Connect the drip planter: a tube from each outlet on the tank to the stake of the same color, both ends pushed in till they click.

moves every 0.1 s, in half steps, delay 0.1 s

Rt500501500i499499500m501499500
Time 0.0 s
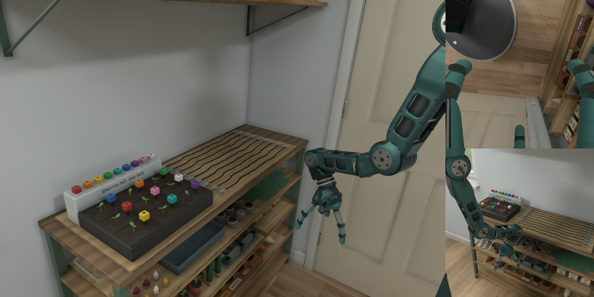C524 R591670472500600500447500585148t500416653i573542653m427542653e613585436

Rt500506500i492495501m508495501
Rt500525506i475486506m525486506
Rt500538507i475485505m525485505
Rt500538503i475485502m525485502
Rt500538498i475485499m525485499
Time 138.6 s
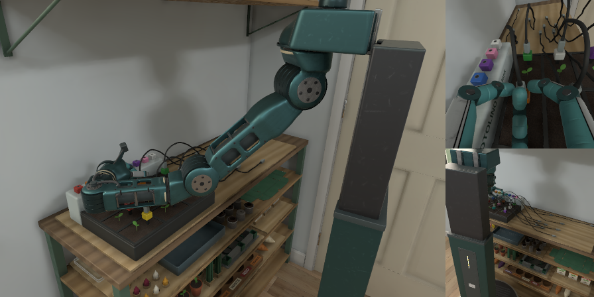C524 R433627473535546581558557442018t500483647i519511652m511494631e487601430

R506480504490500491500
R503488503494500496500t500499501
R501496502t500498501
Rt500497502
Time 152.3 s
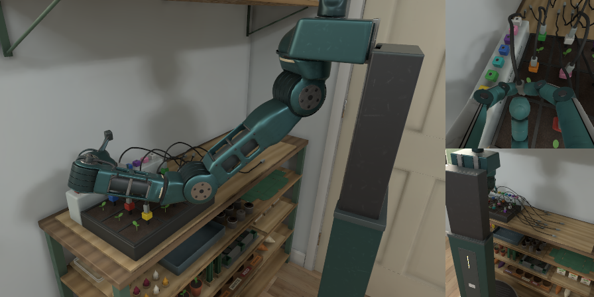C524 R421618457515564575568549445016t500489654i513508650m518489599e486602424

R487514479513494505500
R487514479513494505500
R490512480512496504500
R494508490
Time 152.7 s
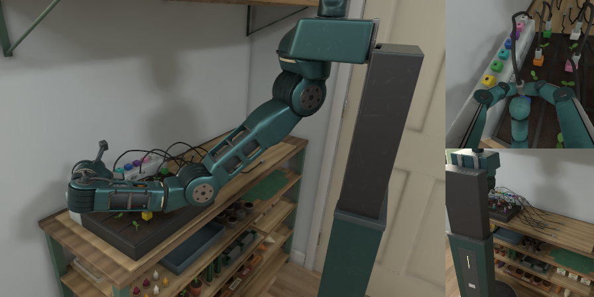C524 R418621452510557582568556453016t500489654i513508650m518489599e487601420

R498504496503498501500
hold
hold
R500506500508498499500
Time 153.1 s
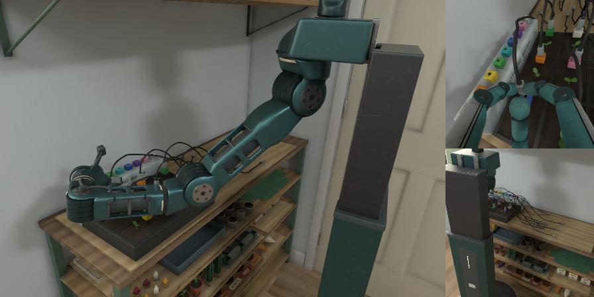C524 R418622451508554584568559456016t500489654i513508650m518489599e486601419

R501514497516494498500
R501518497516494496500
R502518499510496498500
R500518500
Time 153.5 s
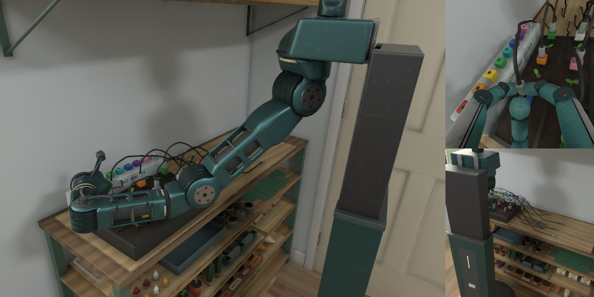C524 R418624451506547588570561463016t500489654i513508650m518489599e487601418

R500520500502500499500
R500522500
R501528502
hold
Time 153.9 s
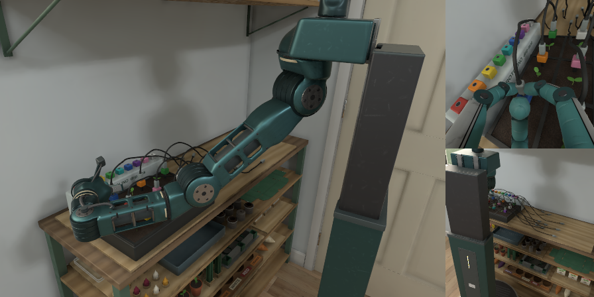C524 R418627450506544590570562465016t500489654i513508650m518489599e486600418

hold
R500510504
R500504504
R500502504
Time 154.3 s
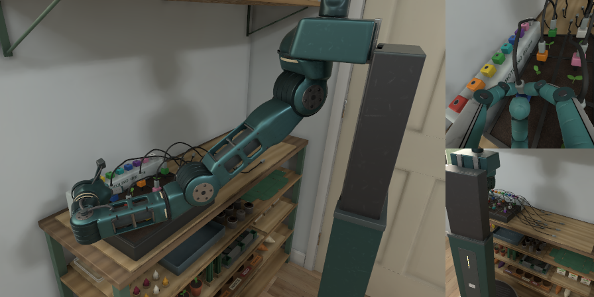C524 R418628450505544590570562465016t500488654i513508650m518489599e486599417

hold
hold
Rt500515492i481489487m500500504
Rt500485500i511506499m497502514
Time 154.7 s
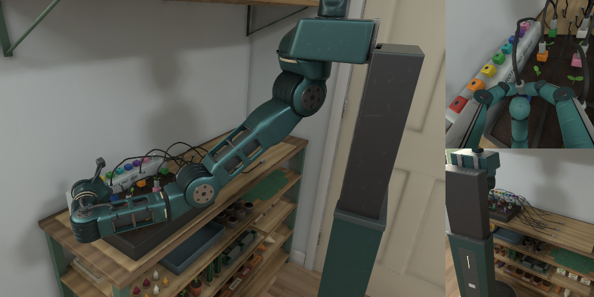C524 R418627450506544589571562465016t500489654i513508650m518489599e487600418

Rt500482501m496503515
Rt500483501i513508501m496502514
Rt500490499i505503503m497502512
Rt500503497i498499503m498501510
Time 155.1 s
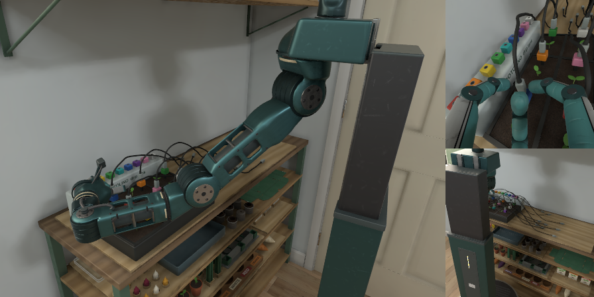C524 R418628451506545589571561465031t500472655i523513649m515491614e487600418

Rt500509496i495497502m498501509
Rt500511495i495497501m497502509
Rt500508496m497502508
Rt500505497
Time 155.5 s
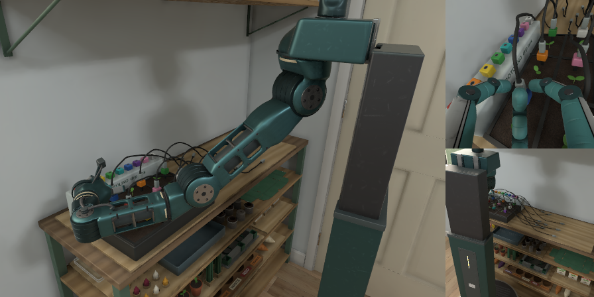C524 R418628451506545589571561465024t500478650i521512652m513493627e487600418

hold
Rm500500501
Rt500499501
R500498500t500498502
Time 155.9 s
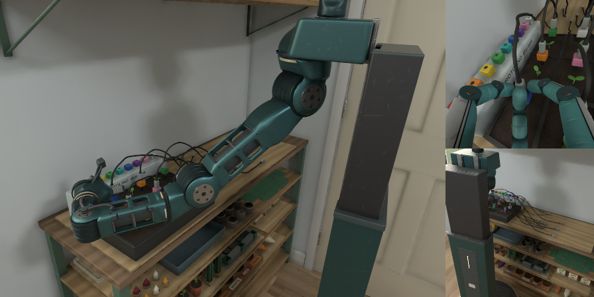C524 R418628451506545589571561465018t500483647i519511652m510494632e487600418

R501488502494500491500t500497503
R504476505489500483500
R505472507488500481500t500498502
R502476506489500483500t500497502
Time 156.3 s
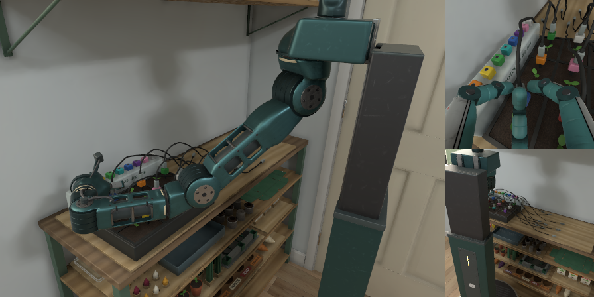C524 R418625451509549587575554462020t500480650i519511652m511494632e487601419

R501486502494500490500t500496502
hold
Rt500499500
hold
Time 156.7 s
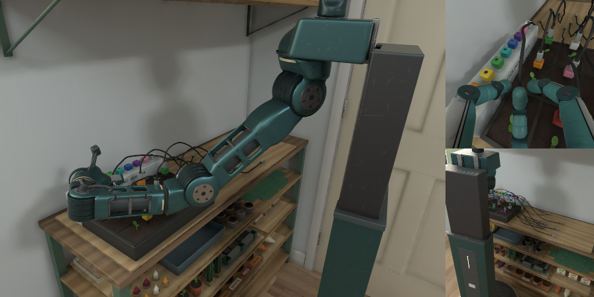C524 R419622452513551585578547460022t500476653i519511652m511494632e487601420

Rt500510500i491495500
Rt500523495i479488488
Rt500524493i479488487
Rt500517493i480488485
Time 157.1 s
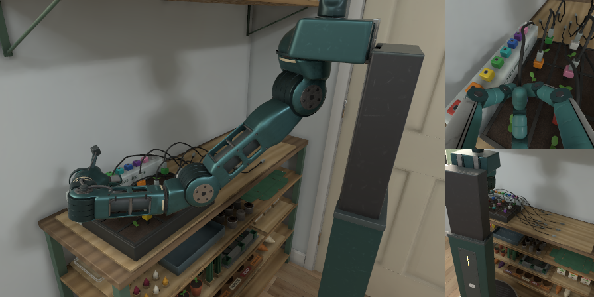C524 R419622452513551585578548460005t500490651i508505649m511494632e487601420

Rt500524487i481489484
Rt500526484
hold
Rt500524485i480488484
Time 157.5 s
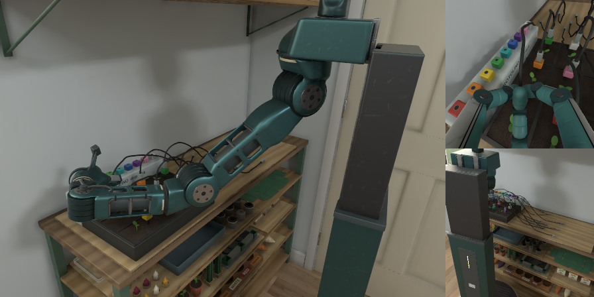C524 R419622451512551585578548460003t500493652i508505648m511494632e487601419

Rt500522486i479488483
Rt500519487i478488482
hold
hold
R502504506
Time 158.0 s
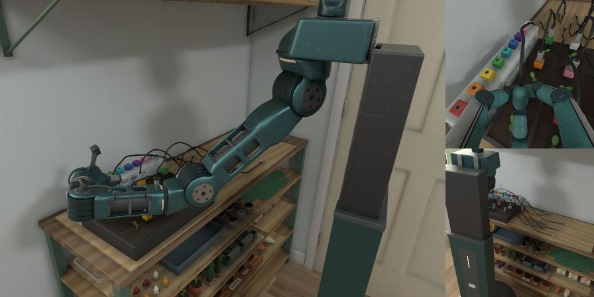C524 R418622451512551585578548460002t500496651i509505649m511494632e487601419

R503506507
R502510506
R503512503
R503518503
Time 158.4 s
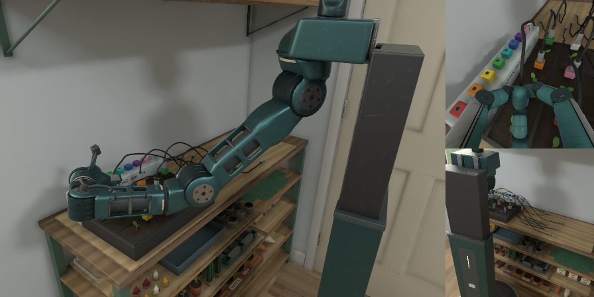C524 R418622452512551585578548460002t500496650i509505649m511494632e487601420

R503522503
R503526503
R503532503
R502536504
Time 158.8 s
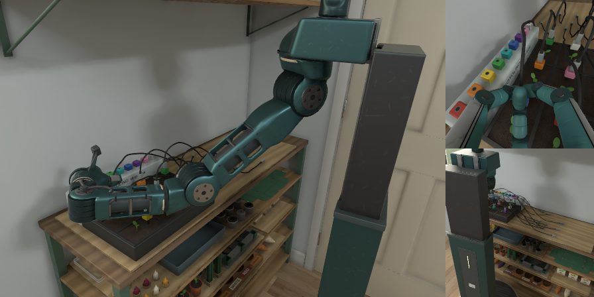C524 R418622452512550586578549461002t500496650i509505649m511494632e486601420

R502540504
R502546504
R502546504
R502548504
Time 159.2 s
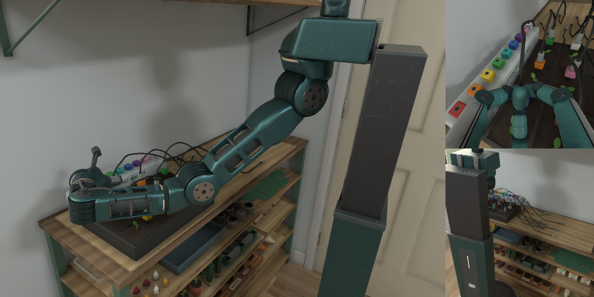C524 R418622452511549586578550461002t500495651i509505649m511494632e486600419

hold
hold
hold
R502536510
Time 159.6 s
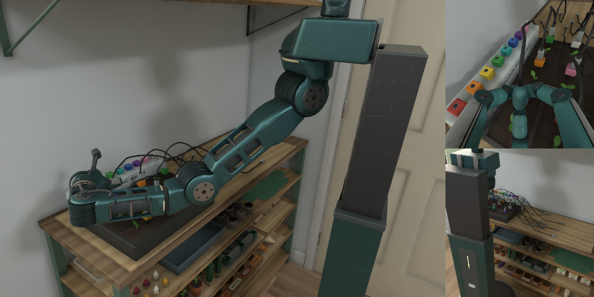C524 R418624451511549586578550462003t500494651i509505648m511494632e486600419

R501530508
R501522508
R500514506
R501506508
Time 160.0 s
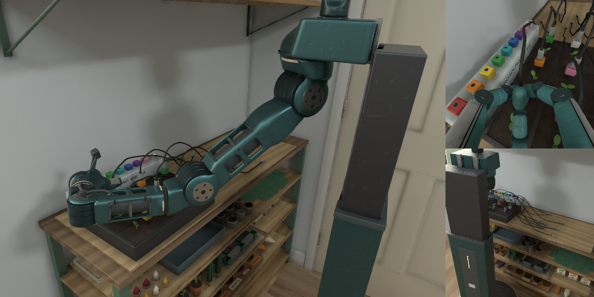C524 R418624451512549586578549461003t500495651i509505648m511494632e486600419

R501498508
R501494508
R500492506
hold
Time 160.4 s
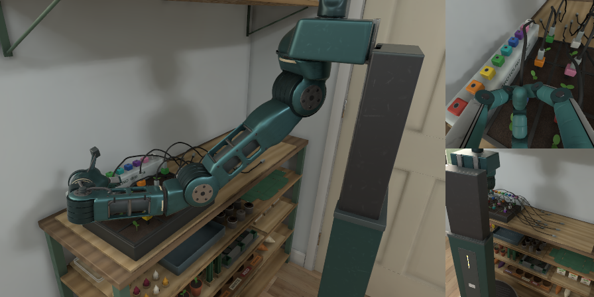C524 R418623451512551585578548460002t500496650i509505648m511494632e486601419

Rt500518488
hold
Rt500495503i495497494m493504510
Rt500474506i510506498m481511515
Rt500477504m481511515
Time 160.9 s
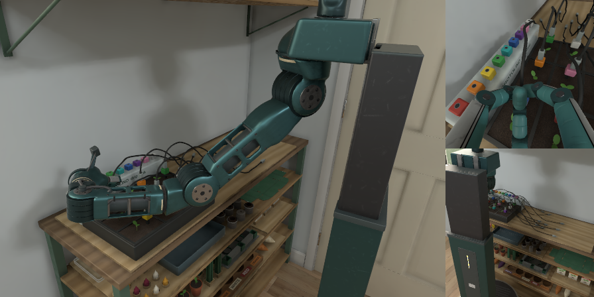C524 R418623452512551585578547460001t500497650i509505649m511494632e486601420

Rt500480502i512507500m480512515
R501502502t500502498i506503504m485509509
Rt500508499i501501505m484509508
Rt500509499m477513509
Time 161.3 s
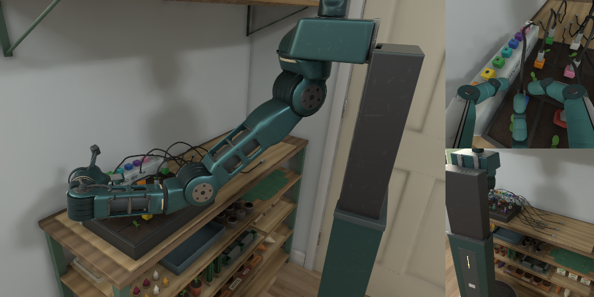C524 R418622452512551585578548460023t500472655i520511647m493504647e486601420

Ri498499501m477514508
Rm476514508
Rt500501500m476514508
Rt500501499m501499499
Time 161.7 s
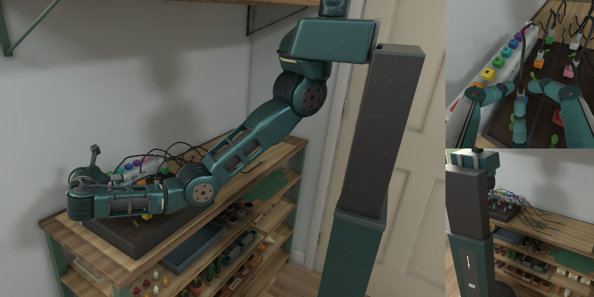C524 R418622452513551585578548460031t500482654i520511651m474515655e486601420

Rt500501499m508495497
hold
Ri499499501
R500496500m504498499
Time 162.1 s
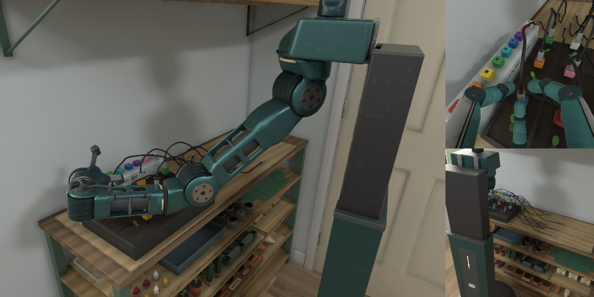C524 R418623452513551585578547460027t500483653i520511651m478512654e486601420

R500484500m504498499e500488500
R501470502m504498499e500472500
R501456502m504498498e500458500
R501448502m504498498e500454500
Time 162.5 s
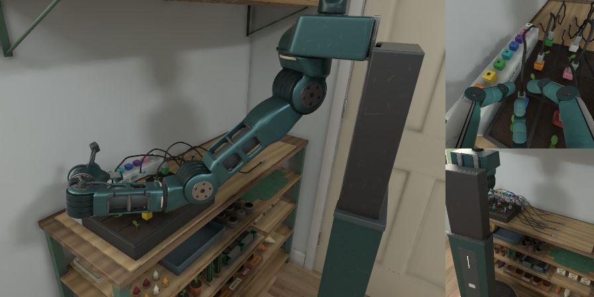C524 R418619452513551585578548460023t500483653i519511652m482510653e486598420

R500446500t500501500e500454500
R500450500e500456500
R500456500e500456500
R500458500e500456500
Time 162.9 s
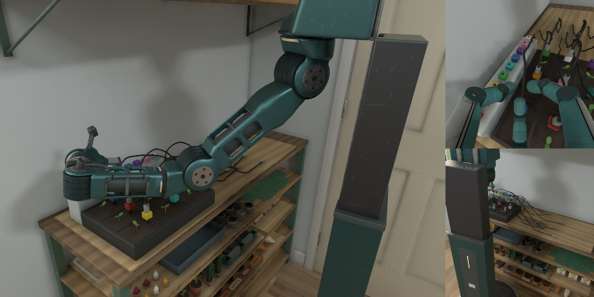C524 R418608452513551585578548460020t500484653i519511652m485508651e486588420

R500458500e500456500
R500458500e500456500
R500456500e500456500
R500462500e500458500
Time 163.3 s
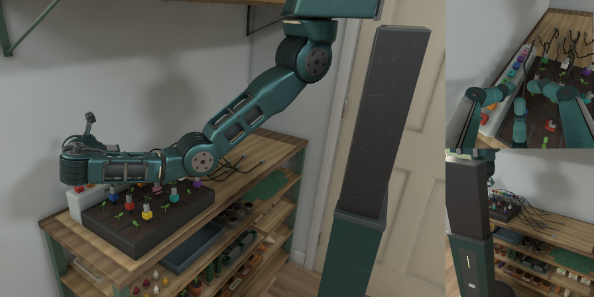C524 R418599452513551585578548460020t500484653i519511652m485508651e486579420

R500474500e500462500
Re500478500
hold
R500500500
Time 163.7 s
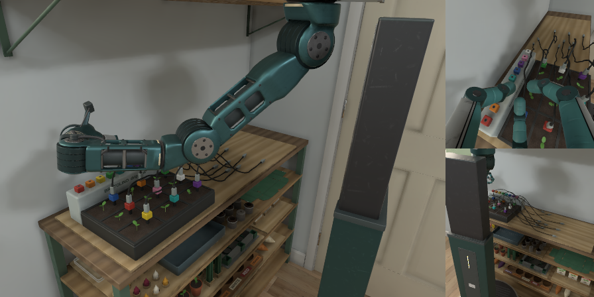C524 R418593452513551585578548460020t500484653i519511652m485508651e486571420

hold
hold
Ri491495500m495503502
Ri479488488m496503502
Ri479488487
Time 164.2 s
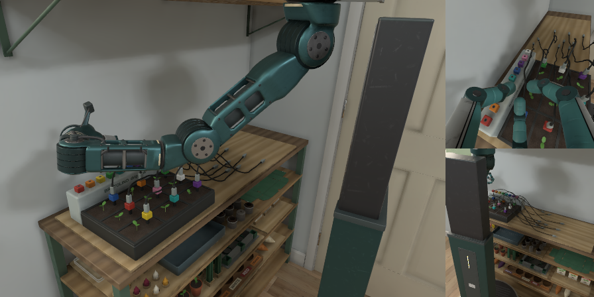C524 R418593452513551585578548460019t500484653i517510653m485509651e486571420

Ri481489486
Ri488493488
hold
hold
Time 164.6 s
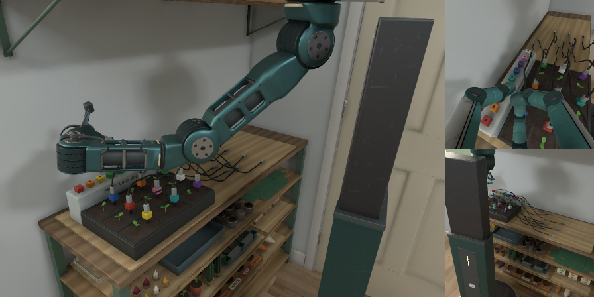C524 R418593452513551585578548460014t500484653i493496637m481511653e486571420

hold
hold
R508496510492502516500
R516492517482504535500
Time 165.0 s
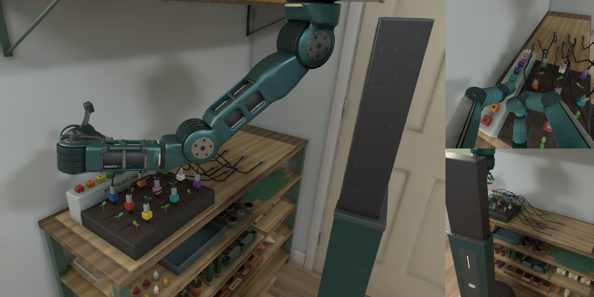C524 R418593452512552585578548460017t500484653i490494632m481511653e486571420

R523492525475506549500
R527490530471506557500
R530490531470508560500
R530488531470508560500
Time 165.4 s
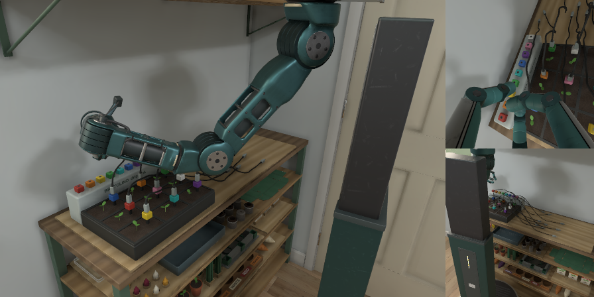C524 R423592457492568572555564446017t500484653i490494632m481511653e495582425

R529490534470508560500
R531490535471510561500
R535490538468512560500
R536490541468512560500
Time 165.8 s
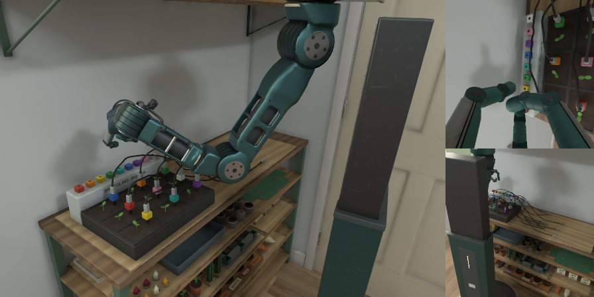C524 R428590464464574557520566428017t500484653i490494632m481511653e506591432

R540490544468514559500
R541490548470516558500
R544490549470518558500
R544492549468518559500
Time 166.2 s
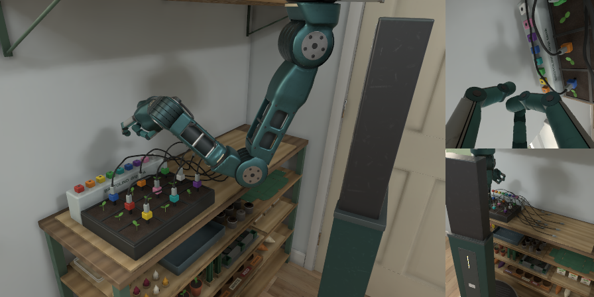C524 R436587473438564545486548413017t500484653i490494632m481511653e519598439

R545492551467520557500
R545494553467522557500
R545494551468524554500
R545494551468526554500
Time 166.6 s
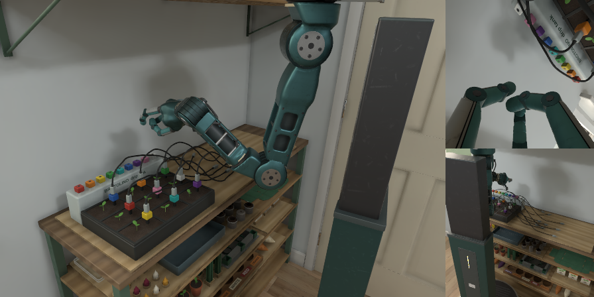C524 R445585484421545542460513409017t500484653i490494632m481511653e534602444

R545496551468528554500
R544500549465528553500
R541502548465528553500
R540502546467530552500
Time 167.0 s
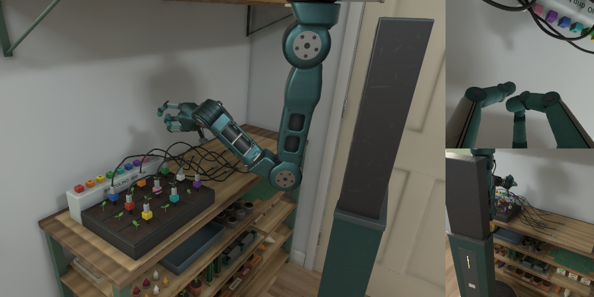C524 R454584495416524549446472421017t500484653i490494632m481511653e546603444

R540504544469532551500
R538506545467532552500
R535508544467532552500
R534508542469534551500
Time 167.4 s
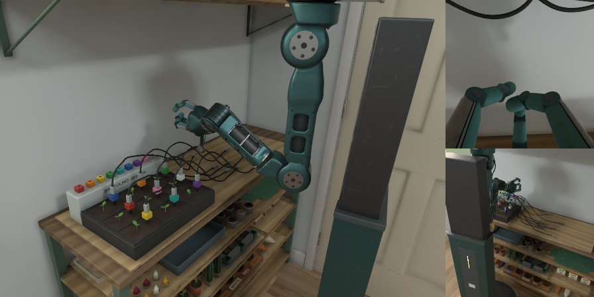C524 R463585506424506564448435445017t500484653i490494632m481511653e552603443

R533512538469534551500
R530514537469534551500
R530516537469534551500
R530518535469536551500
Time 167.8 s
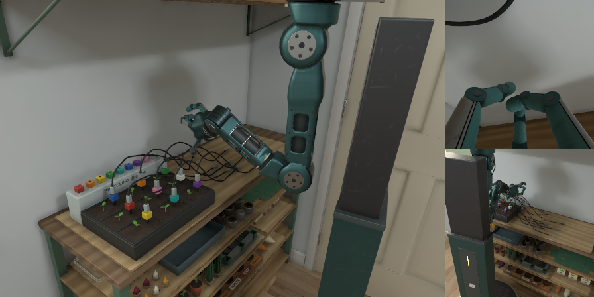C524 R470587514442497581469409474017t500484653i490494632m481511653e553603442

R527520534471536551500
R527522534471536551500
R526526532471538551500
R524526531470538549500
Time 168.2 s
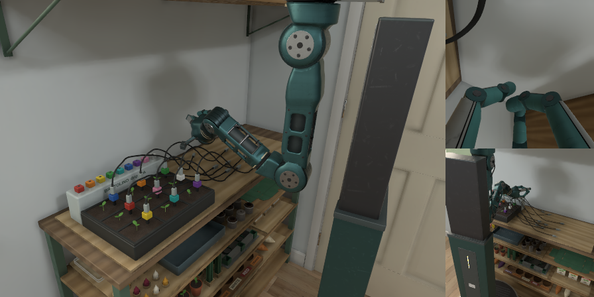C524 R477592522466499594502400499017t500484653i490494632m481511653e551603442

R521528530470538549500
R520532528470540549500
R520534527470542547500
R520536527471542546500
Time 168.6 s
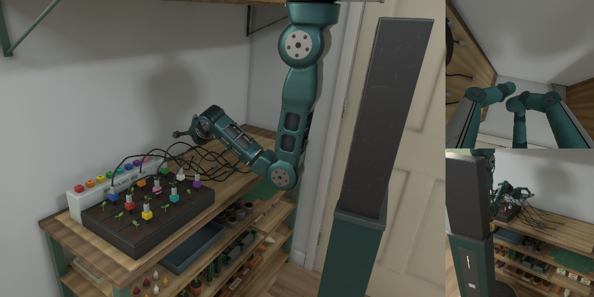C524 R482599529493513599539409515017t500484653i490494632m481511653e546603445

R520538527471544544500
R519540525470544543500
R518542523470546543500
R516546524469546541500
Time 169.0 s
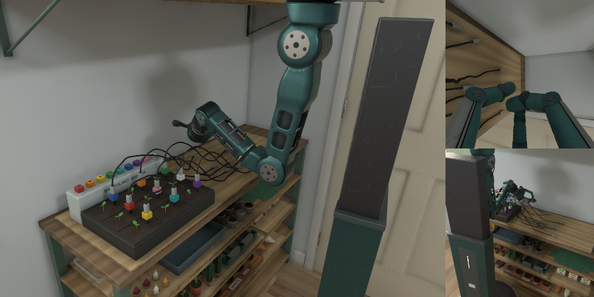C524 R487608534517536592571431514017t500484653i490494632m481511653e540602449

R516548524468548539500
R515550522469550536500
R513556521469550534500
R513566521470548532500
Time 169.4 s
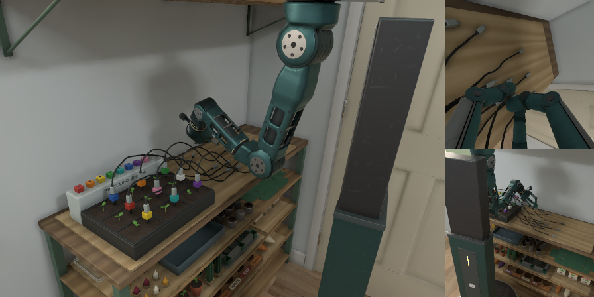C524 R491619539533562571589455498017t500484653i490494632m481511653e534601456

R511582515478536524500
R507594508486520514500
R503584501494508507500
R501564497
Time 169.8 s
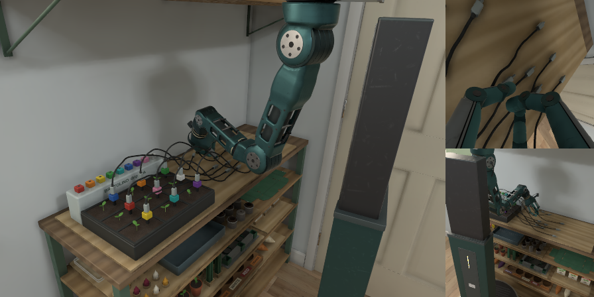C524 R492635541537576553593467483017t500484653i490494632m481511653e532600461

R499534498
R500512500
hold
hold
